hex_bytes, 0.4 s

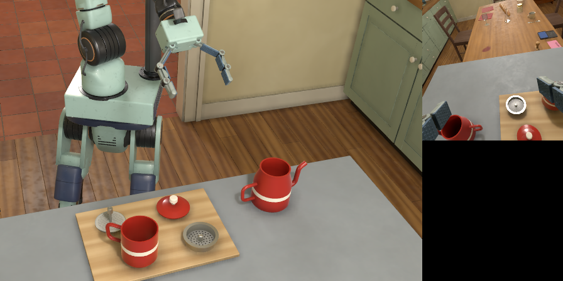R 32 721 1176, 41 56 -72, -87 0 -50, 138. Camera 1094, 4 59 80, 100 -7 0

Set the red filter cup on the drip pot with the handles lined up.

6CDA1FB1265962A6B1000
